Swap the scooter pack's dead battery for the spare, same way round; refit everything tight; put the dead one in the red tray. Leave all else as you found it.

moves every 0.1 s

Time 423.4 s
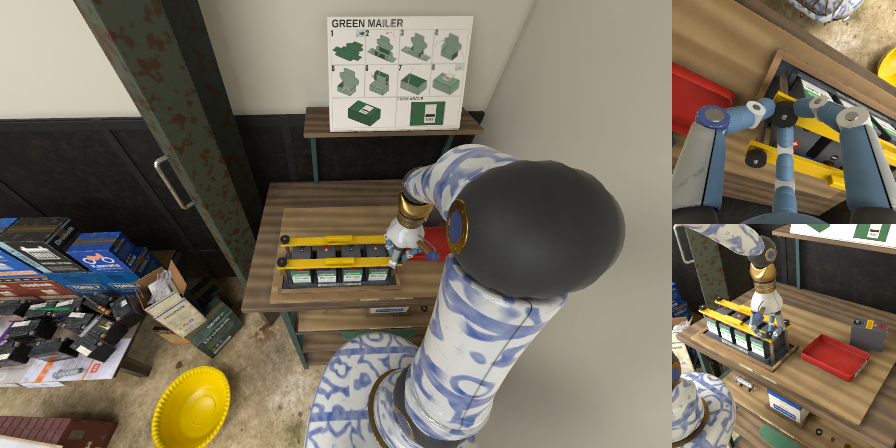C548 R542644346500600500400500510021t500482645i516510645m485511645e535538278

R500499500500560499500m514489492
R501499500500560500500
R501499500500560500500
R500499499500560500500
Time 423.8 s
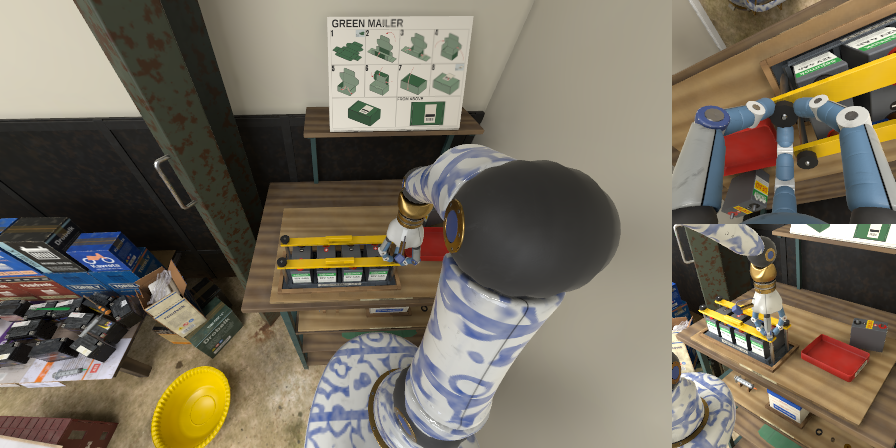C548 R543644346500600500435500576021t500482646i516509645m485510645e534538278

R500499499500560499500
R500499500500560499500
R500499500500560500500
R500499500500560500500e495500500
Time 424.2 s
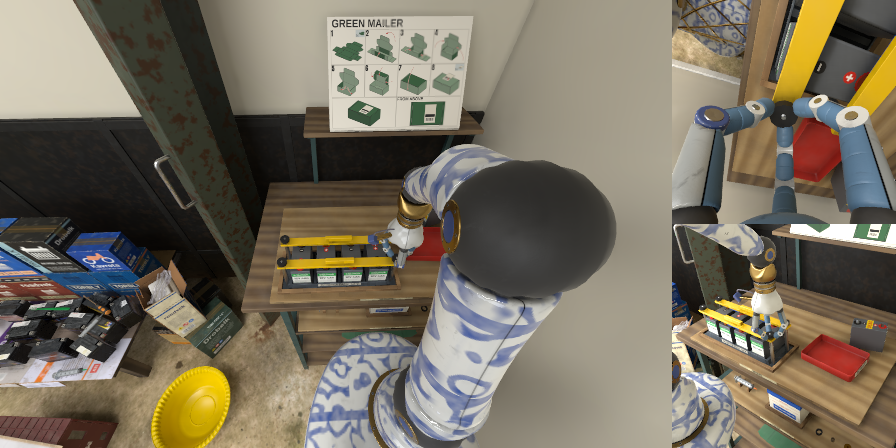C548 R542644346500600500526500596021t500481646i516509645m485510645e534538278

R500499500500560500500
R500499500500559499500i486492493m513488492
R500499500500560500500
R500499500500560500500
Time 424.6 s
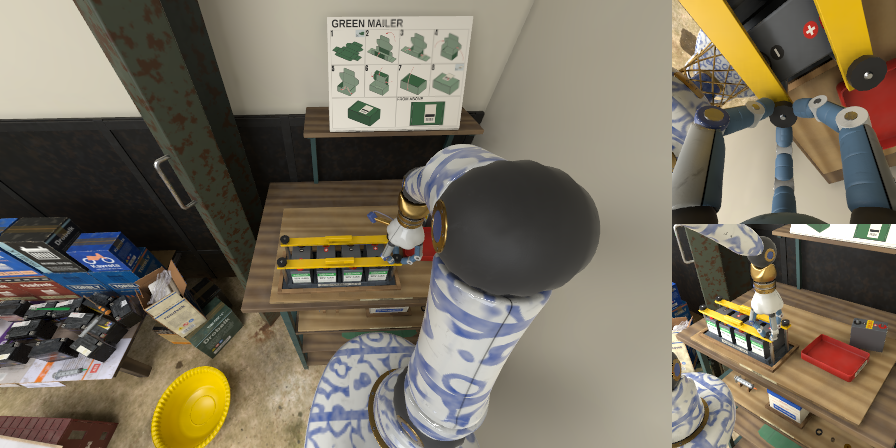C548 R543644346500600500585500552021t500481646i516509645m484509646e532538278

R500499500500560499500
R500499500500559499500e493501500
R500499500500560499500
R499499500500560500500
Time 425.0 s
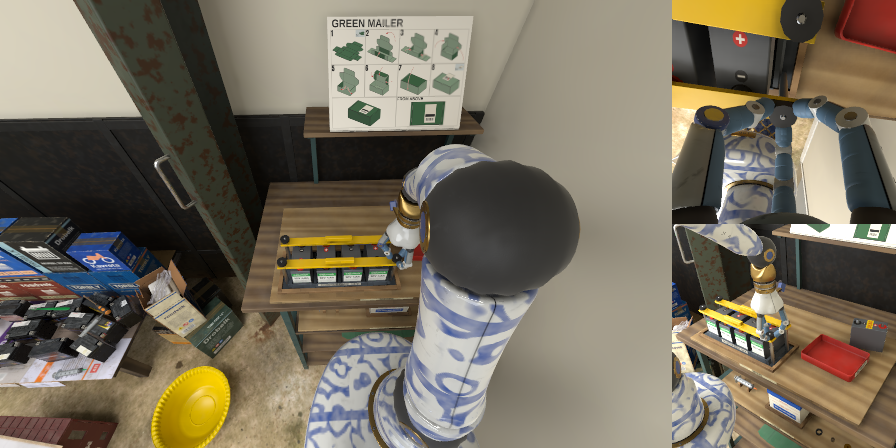C548 R543644346500600500595500469021t500481646i515509645m484509646e529538279

R500499500500560500500
R500499500500560499500i488491493m514489491
R500499500500559499500e487502502
R500499500500559499500
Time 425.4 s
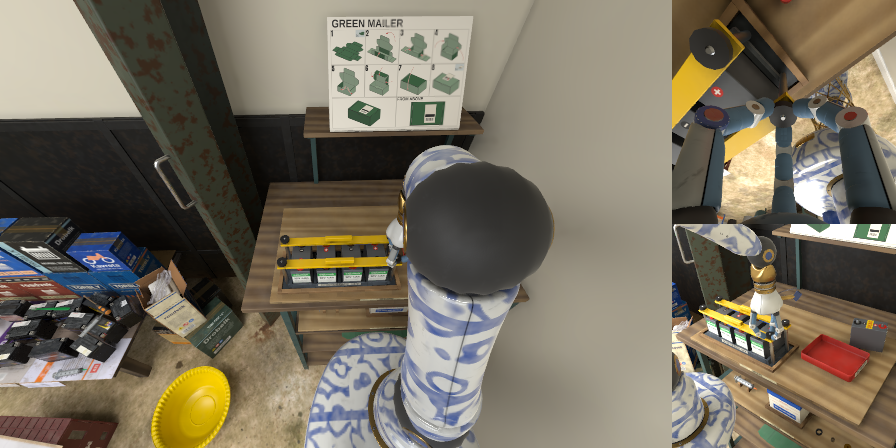C548 R543645346500600500528500404021t500481646i515509645m484509646e526539279

R500499501500556499500e475506505
R500499501500536500500
R500499501500514500500
hold
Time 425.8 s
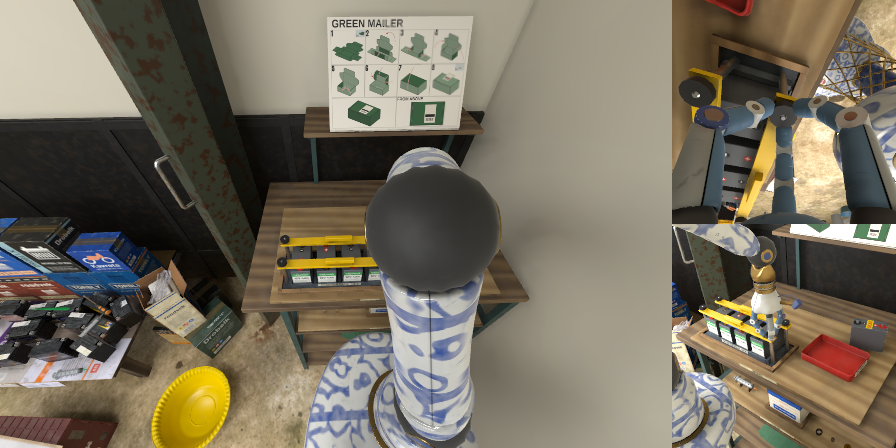C548 R542645346500600500485500401021t500481646i516509645m484509646e519540280

hold
R500499500500498500500t500510496i491493495m510491494e495501501
R501499500500493500500t500503499i497497499m504497498e492502501
R501499500500473500500t500499500i501500500m499500500
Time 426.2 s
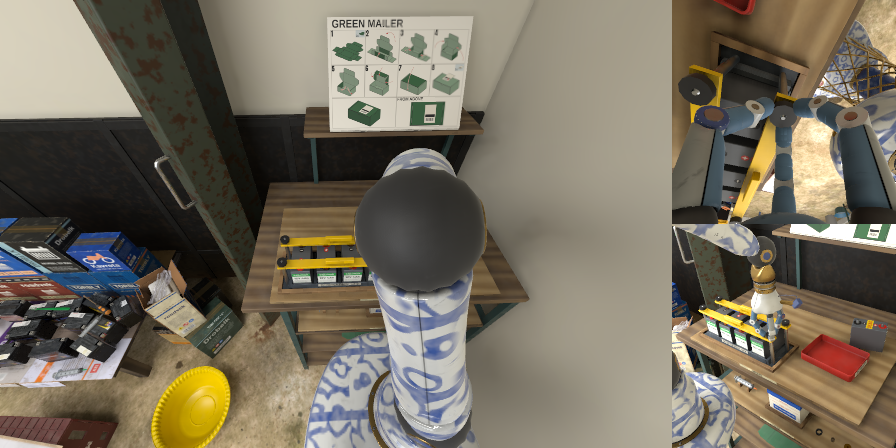C548 R543645346500600500493500400022t500480646i516510645m483509646e517541281

R500499501500452500500t500499500i501500500m499501500
R501499500500441501500t500498500i502500500m499501500
R500499500500439501500t500498500i502500500m499502500
R500500500500439501500t500498500i502501500m498502500
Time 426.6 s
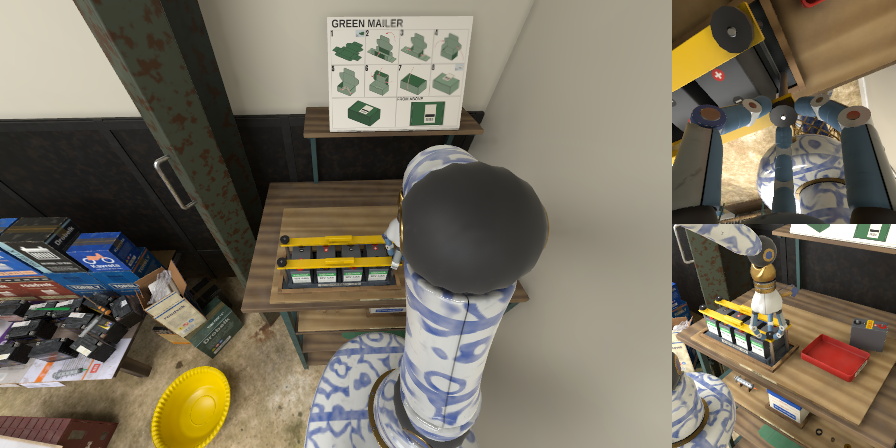C548 R543644346500600500561500421027t500478646i518510646m481510646e525539279

R500500500500439500500t500499499
R500500500500439501500t500499500m498501500
R500499500500440501500t500498500i502501500m498501500
R500500500500440501500i502501501
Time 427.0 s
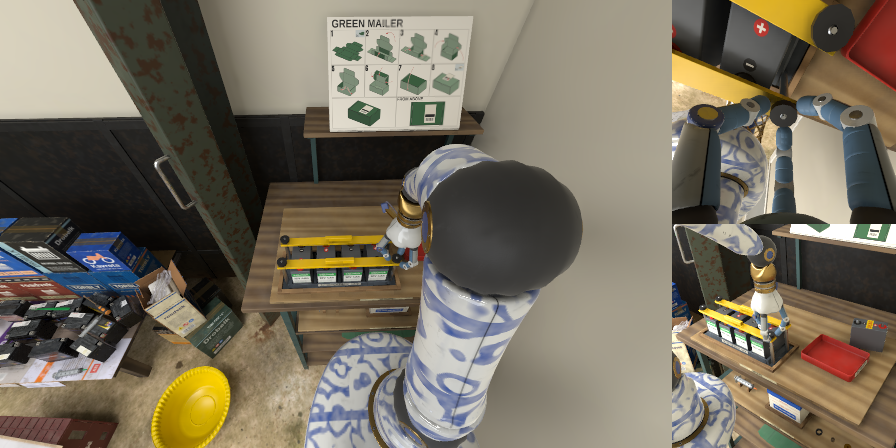C548 R543644346500600500600500508032t500476646i520512646m479512646e530538279

R500500500500439501500i502501501
R500500500500439501500
R500499500500439501500
R500500500500439501500
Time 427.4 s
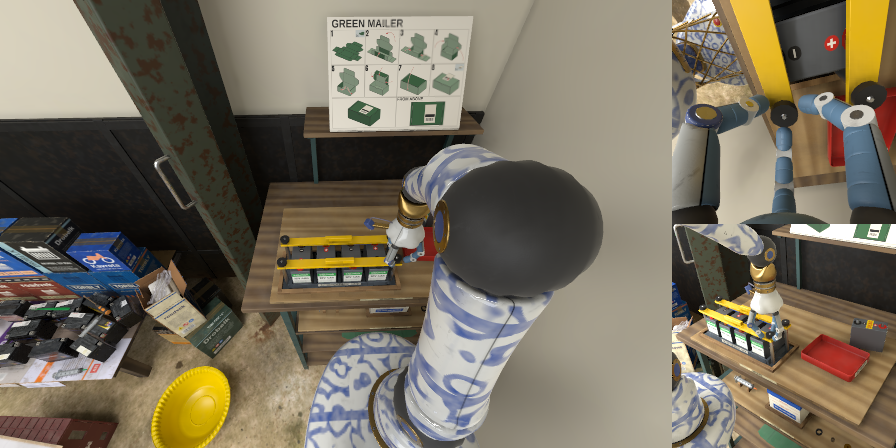C548 R542644346500600500566500575034t500475646i521512647m479513646e532538278

R500500500500439500500
R501500500500439500500
R501499500500440501500
R500500500500440501500t500499501i501500500
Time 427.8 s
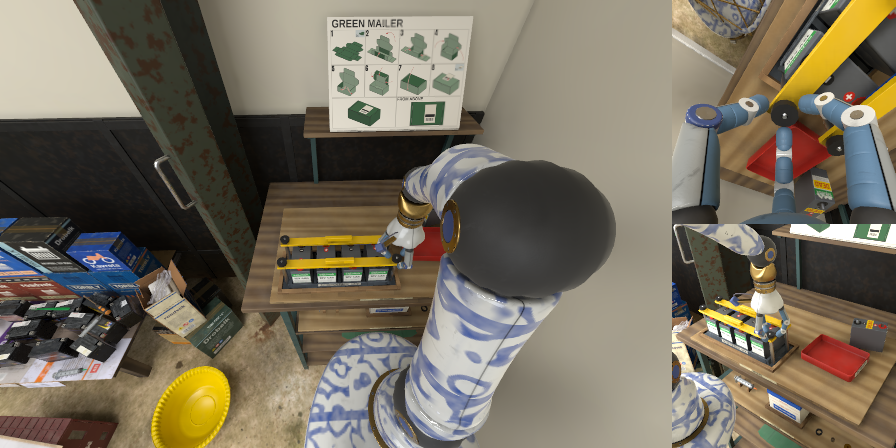C548 R543644346500600500484500599034t500475646i521513647m479513646e534538278

R500500500500439501500
R500500500500438500500
R500500500500439500500
R500500499500439500500
